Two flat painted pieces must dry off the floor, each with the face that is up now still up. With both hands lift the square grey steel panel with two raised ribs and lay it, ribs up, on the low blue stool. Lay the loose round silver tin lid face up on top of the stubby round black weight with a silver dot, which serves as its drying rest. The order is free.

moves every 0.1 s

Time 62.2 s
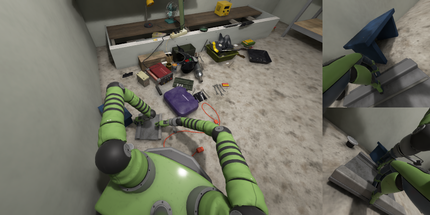C555 R495768379470593522405468504027t513514647i522555643m506557644e583662315 L448770387494600500600506497027t516476648i526435646m508434647e431634372

R497478500 L511478498
R499465499 L514465498
R500457498 L514457497e495468502
R499450497 L514450499500502499500
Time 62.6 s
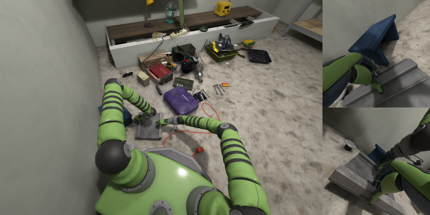C555 R497759379470593522405468504027t513514647i522555643m506557644e588656316 L449760386494600500600506497027t516476648i526435646m508434647e431628373

R497447497500501501500 L512446499500503499500
R495445497500502501500 L510445500500504499500
R493444497500503501500 L509444501500504498500
R491444497500503500500 L507444502500505498500e491453494
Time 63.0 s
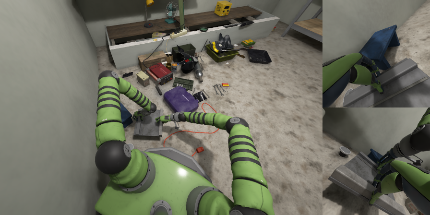C555 R498743378470593523406468506027t513514647i522555643m506557644e595643318 L450744387494600500600506495027t516476648i526435646m508434647e428614373

R487446498500504500500 L503446504500505498500
R475454499500506500500 L492455508500508499500
R462465501500509501500 L480465514500510499500
R450475503500510501500 L470475518500512499500
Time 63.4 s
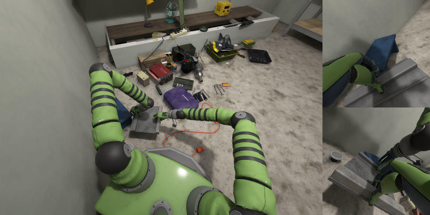C555 R491730378472593525406468513027t513514647i522555643m506557644e597632320 L445731390494600501599506487027t516476648i526435646m508434647e424601370

R444482504500511501500 L464481521500513499500
R442485505500512500500 L463485521500513499500e476479486
R441487505500512500500 L462487522500514499500e475481485
R440489506501513500500e455509509 L463490522500514498500e477485486
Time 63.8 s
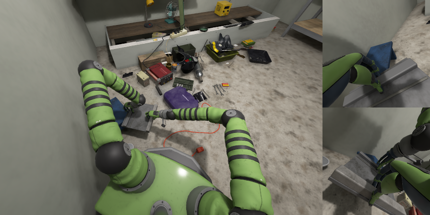C555 R475727380476593528409468525027t513514647i522555643m506557644e587632323 L431728397494600501596506474026t516475648i526434646m508434647e416594365

R440492506501513500500 L463492522500515498500e479487486
R440494506501513500500 L464494522500515499500e480490487
R440495507501513500500 L464495522500515499500
R439495507501514501500 L464496522500515499500
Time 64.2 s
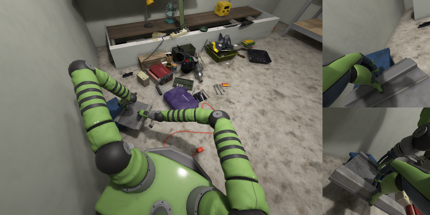C555 R458727382480593531413468538027t513514647i522555643m506557644e572637325 L416728406494600502591506460026t516475648i526434646m508433647e409591361

R439495508501514501500 L464496521500515499500
R439495508501514501500 L464496520500515499500
R439496509501514500500e427500494 L465496520500515499500
R439495510501514500500e419492491 L465497520500515498500
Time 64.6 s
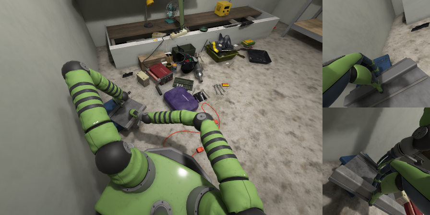C555 R440727383485593534420468551027t513514647i522555643m506557644e553641324 L403728413494600503584506447026t516474648i526433646m508433647e405590358

R439495511501514500500e413485485 L465497520500515498500
R439495512501514500500e407486477 L465497519500515499500
R441496512501514500500e405492468 L466499518500514499500
R449501511501511500500e418504463 L473505514500512499500
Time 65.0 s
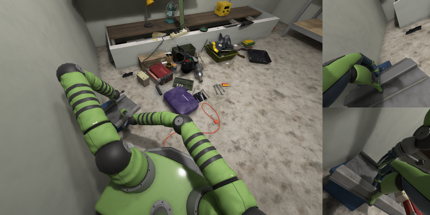C555 R422729385490593535429469563027t514514647i522555643m506557644e526637318 L390729421495600503575506434026t515474648i526433646m508433647e400591355

R461506510501509501500e434517463 L481512509500509499500
R477508508 L491515503500506499500
R488508507 L498514499
R496506507502502500500 L503511497
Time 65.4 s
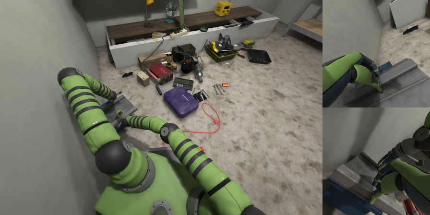C555 R414733386492593536432468566027t514514647i522555643m506556643e511642309 L385733424495600504571506430026t515474648i526433646m508432647e398596355

R498504507 L505508496
R499500506
L506502495
L506502494
hold
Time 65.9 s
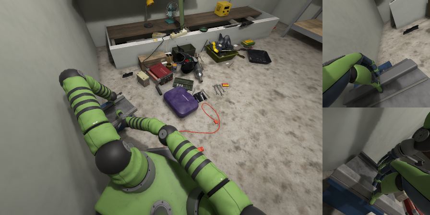C555 R414734387492593537433468567027t514514647i522555643m506557643e508645307 L384735425495600505571507430026t515474648i526433646m508432647e397599356

hold
R504499501t502521500i499489495m500494497e500496501 L503501499t501484499i496517495m498512496
R507498497t501500500i500499500m500499500 L500500502t500501500i500501500m500501500
R507498496t500499500i500501500m500501500 L499500503i500499500m500499500
Rt499497500i499500499m500500499 Lt501500500i501498500m501498500
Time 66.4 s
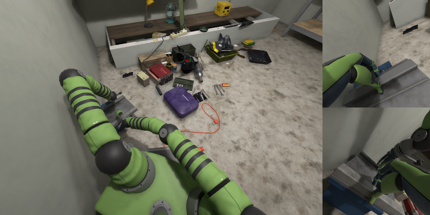C555 R415734386492592537433467567031t514514647i523559645m506560645e509642309 L384735425496600504571506430030t515478648i526432646m508432647e398598356

Rt499496500i499499499m500499499 Lt501500501i500497500m500497500
R502497499500500500500t500496500i499498498m500499498 L499499501i500497500m500497500
Rt500492499i499508499m499508498 Lt501508499i499494498m499494498
Rt501494498i500512498m499511497 Lt501512498i498496498m499497497
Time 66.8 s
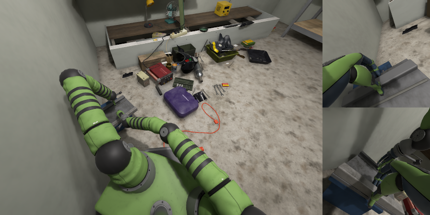C555 R415734386492592537433467567041t514508647i522564644m507565644e510642309 L384735425496600504571505429038t515481648i526428646m508428647e398599356

Rt501497499i500512499m499511498 Lt500513497i498499498m499499497
R501498500t501502500i501505500m500504500 Lt500510498m499502499
Rt501504500i501500501m500499501 Lt500508498i499502499
Ri500498501 L501498499t499508498
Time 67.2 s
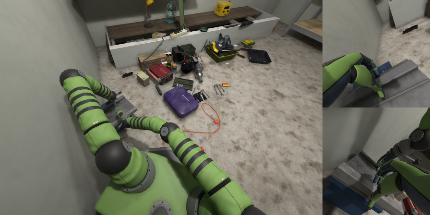C555 R416734386492592537433467567052t515507646i523574644m506574643e511641310 L384736426496600504571505430047t516490646i524427644m506428644e398599356

Rt500502500i500498500 Lt499508498m500501499
hold
R500491499 L502493499
R500478499 L502485498e498489496
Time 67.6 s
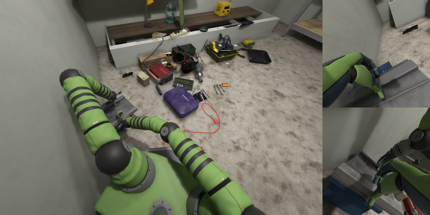C555 R415733386492592537433467567048t515509646i523572644m506572644e511641310 L384735425496600504571505430049t515493646i523428643m506429643e398599356

R506464499 L501471498t499505499e499477493
R516456498 L501459498t499499500e501467490
R531458497 L506458489501498501500t500496500
R546466495 L514468475502496503500
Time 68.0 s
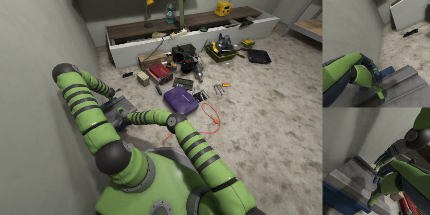C555 R421720385492592538433467566048t515509646i523572644m506572644e518629316 L385724424496600504571506430048t515491646i523428643m506429643e398590353

R557476493t500494499i500506500m500506500e561468527 L522481460503494504500t500496500i500505500m500505500
R562482493t500489498i500511500m500511500e564474523 L527490452504493505500t500493500i500510500m500511500
R564484492e566476518 L529494450505493506500t500488500i500511500m500511500
R565484493e562477514 L530495449505493506500t500488500i500511500m500511500
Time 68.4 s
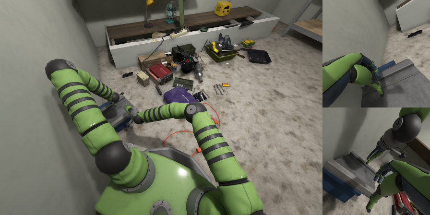C555 R438715384492592538433467566065t515501645i523582644m506582644e538619324 L392720411490599508575512436030t515482647i523437643m506438643e398583350

R565484492e562475509 L529496449505492506500t500495500i500504500m500505500
R565484493e561478506 L530496449504492506500t500496500i500504500m500503500
R565485492t500498500e561478502 L530497449504492506500t500494500i499503499
R565484493e561480499 L530496449504492507500t500498500i500501500m500501500
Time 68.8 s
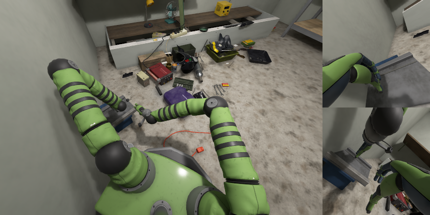C555 R459709381492592538433467566069t515499645i523583644m506583644e559612327 L401719395483598512580521443015t515474647i523444643m506444643e399583351

R565486492e559482496 L530498449504492507500t500496500i500502500m500502500
R564488491e560482492 L529499449505492507500t500501500i500500501m500501500
R564490489e560484489 L528506451505493508500
R565493487e557489487 L527518454506492511500m500499500
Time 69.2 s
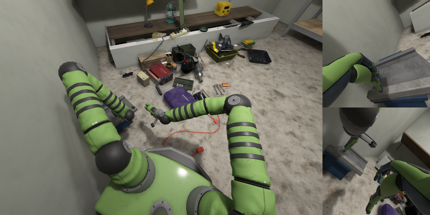C555 R482705378492592538433467566070t515498645i523583644m506583644e579606325 L411719377473595516582532453013t515473647i523444644m506445643e402590356

R565494486e557489484 L524530459507493513500
R565496486e558491481 L522539463507493514500e536585533
R564497486e557492478 L516546471506495513500e548580530
R564497486e556492475 L509550481505497511500e557569526
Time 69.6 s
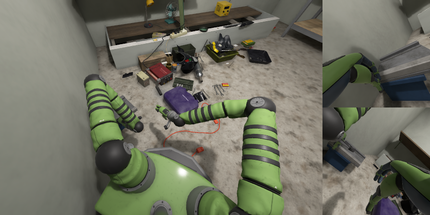C555 R503704374492592538433467566070t515498645i523583644m506583644e598604319 L417732366458589520580546462014t515473647i523444644m506444643e412615367

R565496486e555492471 L503554491505499510500e560561520
R565496485e555492468 L499556496504500509500e560559514
R561497486e551493467 L499557498504500508500e561558508
R554497487e544494469 L498557498504500508500e557557502
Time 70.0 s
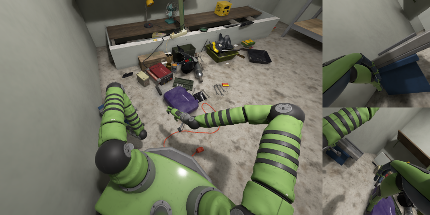C555 R524703369492592538433467566070t515498645i523583644m506583644e616601310 L416750365449583524575556464014t515473647i523444644m506444643e431635372

R541498491e532496475 L494554501505500509500e546558494
R525498495e519497485 L486548506506500512500e540558489
R510499497e508499494 L480540510506500514500e533553486
Re501499499 L477531512507500514500e524545485
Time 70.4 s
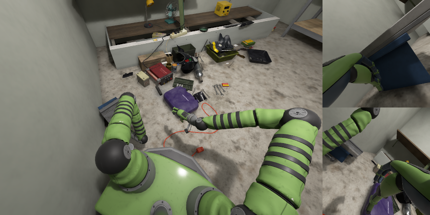C555 R532703368492592537433467566070t515498645i523583644m506583644e624600303 L411766367439574529566568468014t515473647i523444644m506444643e445653370

L481520511505500511500
L488511507504500507500
L495504503
hold
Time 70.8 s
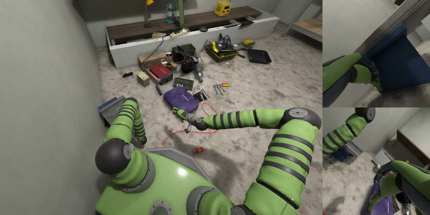C555 R532703368492592537433467567070t515498645i523583644m506583644e624600303 L407769369433567532561574471014t515473647i523444644m506444643e448662366

hold
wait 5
L496500504
L492500508
L488500516500501500500
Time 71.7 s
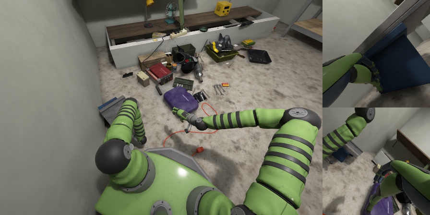C555 R532703368492592537433467567070t515498645i523583644m506583644e624600303 L406770370433567532561574471014t515473647i523444644m506444643e448662366

L487500521500503500500
L487499527500504501500
L486499533501506501500i501497501
L485499538501507501500i502494502m501494503
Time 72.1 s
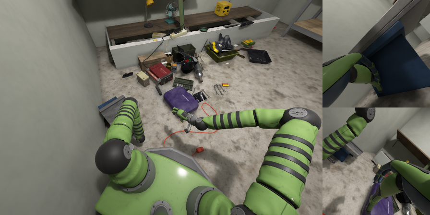C555 R532703368492592537433467567070t515498645i523583644m506583644e624600303 L402770376433566534559575470007t515473647i521451642m506451641e448662367

L484498539501508500500i503491503m501492504
L485498541500508500500i503489504m501490505
L485498540500508500500i503489504m501489505
L485497541500508501500i503488504m501488505
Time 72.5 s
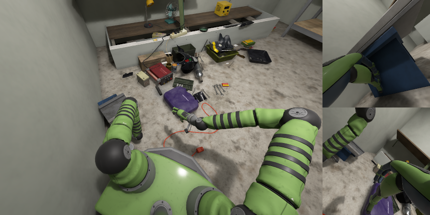C555 R532703368492592537433467567070t515498645i523583644m506583644e624600303 L399770386436565540556576466009t515473647i522449643m506449643e447661367

L485497539500508501500i503488503m501489504
L486497538500508501500i503488503m501489504
L486497539501508500500
L486497537501508500500i502488503
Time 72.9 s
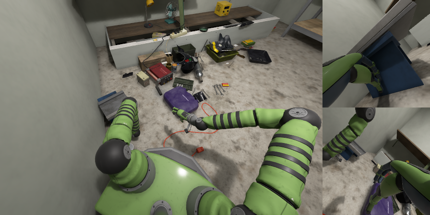C555 R532703368492592537433467567070t515498645i523583644m506583644e624600303 L395770397438565545552576462012t515473647i523446643m506446644e447661367

L488497532500507500500m501490503
L490497525i502489503
L493497518500503500500i502489504
Lm502490503
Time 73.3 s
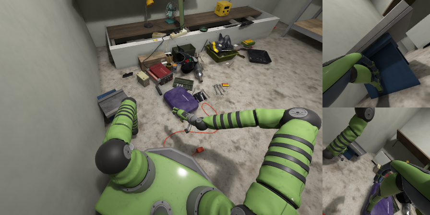C555 R532703368492592537433467567070t515498645i523583644m506583644e624600303 L393770403440564548550577460014t515473647i523444643m506445644e446662367

hold
hold
L498496506i501492502m501493502
L497496509
L495496515500502500500m501494502
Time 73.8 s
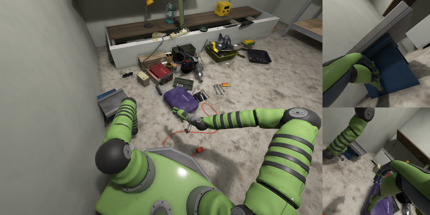C555 R532703368492592537433467567070t515498645i523583644m506583644e624600303 L392770404441564548550577460015t515473647i524443644m507443645e446662366

L492496523500503500500i501493502
L489497530500504500500m501494502
L486497536500504500500
L485497540501505501500
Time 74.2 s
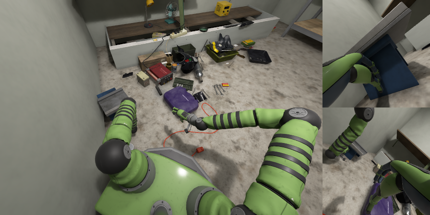C555 R532703368492592537433467567070t515498645i523583644m506583644e624600303 L390770409441564550549577459013t515473647i523445644m506446643e445662366

L485496542
L485496541500505501500i502492503
L485496541500505500500m500491503
L484496542500506500500m501489504
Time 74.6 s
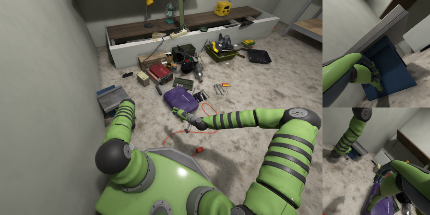C555 R532703368492592537433467567070t515498645i523583644m506583644e624600303 L386770421443563553546578457012t515473647i523445644m506447643e443664365

L485496540501505500500i502491503
L485495540501505501500m501489504
L486495538
L487495534500504500500m501488505
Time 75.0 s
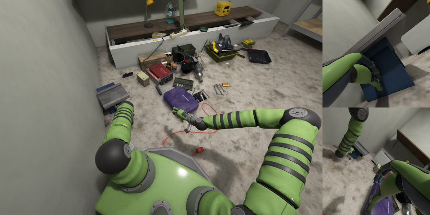C555 R532703368492592537433467567070t515498645i523583644m506583644e624600303 L383770431445561556543579456014t515473647i523444645m506445643e440668363

L491496525
L493496519i501492502m501489504
hold
hold
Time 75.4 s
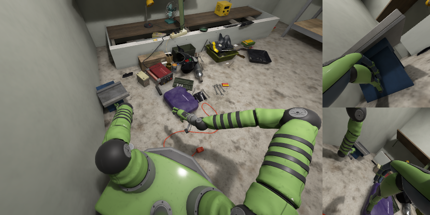C555 R532703368492592537433467567070t515498645i523583644m506583644e624600303 L381770436446561557543579456014t515473647i523443645m506444644e439669361

hold
Li501494501
L498495506i501495501
L500494500499501499500i501496501
L505494490498502498500i500497501m501492502
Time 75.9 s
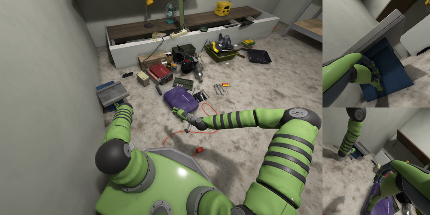C555 R532703368492592537433467567070t515498645i523583644m506583644e624600303 L381770436446562557543579456016t515473647i524442645m506444645e439669361

L510492477496503497500
L515494464495503496500i499502499m501496501
L513487461494503495500i500505499m500505499
L508476466493503494500i500505499m499508498
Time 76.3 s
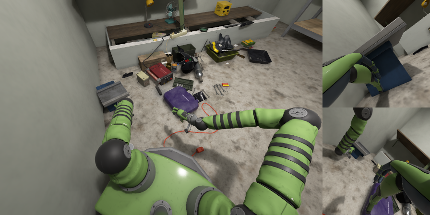C555 R532703368492592537433467567070t515498645i523583644m506583644e624600303 L385769427450566556544575450019t515473647i523441645m507437646e441660366

L499464475493504494500i500503499m499507497
L493455481492504494500
L490451485492504494500
L488449487492503494500
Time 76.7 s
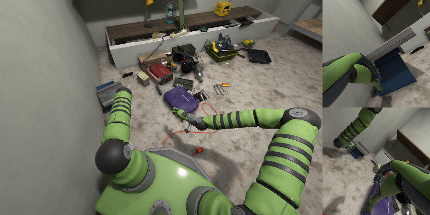C555 R532703368492592537433467567070t515498645i523583644m506583644e624600303 L385759420457573553546568443014t515473647i523444644m506444643e440642373

L487449488493503494500
L487450489493504494500
L483456495493504494500
L479467505493504495500
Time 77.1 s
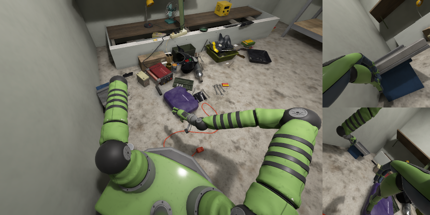C555 R532703368492592537433467567070t515498645i523583644m506583644e624600303 L380741416465581548548559435014t515473647i523444644m506444643e437622375

L478480512495502496500
L482490514497501498500
L488495514
L490497515
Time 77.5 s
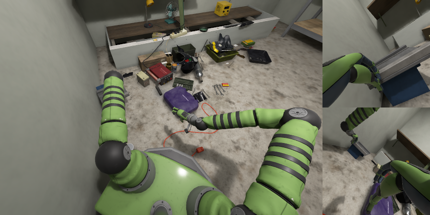C555 R532703368492592537433467567070t515498645i523583644m506583644e624600303 L375737419469584544549554432012t515473647i523444644m506448641e434616374

L491498516m500495503
L492499516m500494503
L492499516m500493504
L493499516
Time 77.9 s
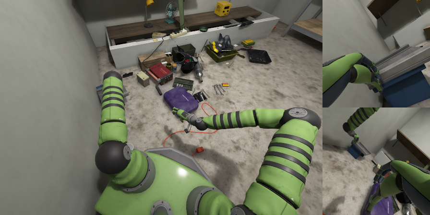C555 R532703368492592537433467567070t515498645i523583644m506583644e624600303 L372736424468584544549554432012t515473647i523445644m506448642e433616374

L492499516m501492504
L493499516
L494499513m501492503
L497499509
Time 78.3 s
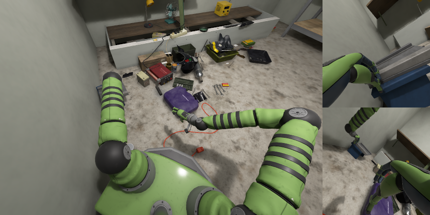C555 R532703368492592537433467567070t515498645i523583644m506583644e624600303 L369736428468584544549554432013t515473647i523444644m506445644e432617374

hold
hold
L502499501m500494503
L507496493
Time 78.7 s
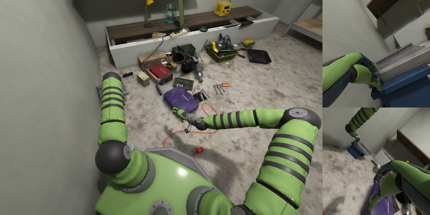C555 R532703368492592537433467567070t515498645i523583644m506583644e624600303 L369736429468584544549554432014t515473647i523444644m506444644e431617374

L515492484
L524486473499501499500
L532480468498502499500t500503500i500497500m500500498
L537474468497503498500t500509500i500491500m500496497
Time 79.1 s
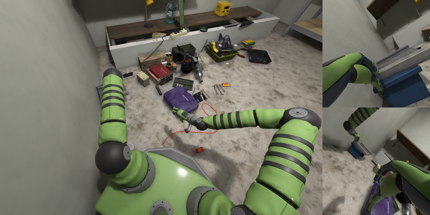C555 R532703368492592537433467567070t515498645i523583644m506583644e624600303 L377732421470585544548553431019t515475647i523443644m506440645e434612374

L541469472496504497500t500514500i500487500m500491498
L542467475495505497500t500517499i500484500m500486499
L542465476494505497500t500517498i500484500m500484500
L542465477494505497500
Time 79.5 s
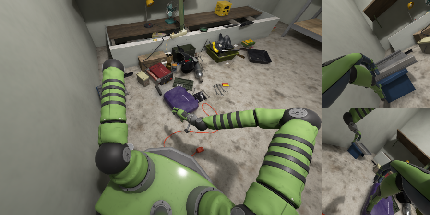C555 R532703368492592537433467567070t515498645i523583644m506583644e624600303 L391722412474588540546548425056t515494646i523423644m506423644e440598373

L542465477494505496500t500507499
L543466477494505496500e519453487
L542466477494505496500e519454485
L539469479495504497500
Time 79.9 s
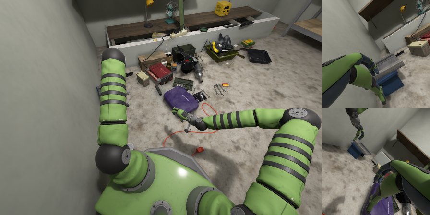C555 R532703368492592537433467567070t515498645i523583644m506583644e624600303 L405711405480591536544541420064t515498645i523420644m506419644e446582369

L532473482496504497500
L522482489
L511490494
hold
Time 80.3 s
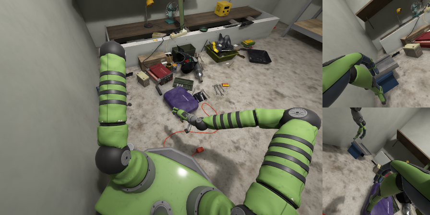C555 R532703368492592537433467567070t515498645i523583644m506583644e624600303 L412706401483593534542538418064t515498645i523420644m506419644e449573366

hold
hold
hold
hold
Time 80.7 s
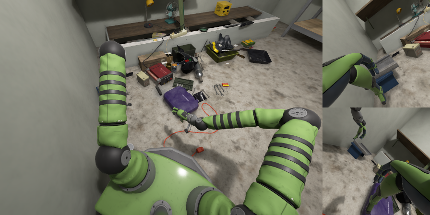C555 R532703368492592537433467567070t515498645i523583644m506583644e624600303 L412706401483593534542538418064t515498645i523420644m506419644e449573365

hold
hold
hold
hold
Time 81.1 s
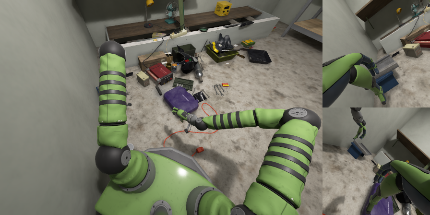C555 R532703368492592537433467567070t515498645i523583644m506583644e624600303 L412706401483593534542538418064t515498645i523420644m506419644e449573365

done
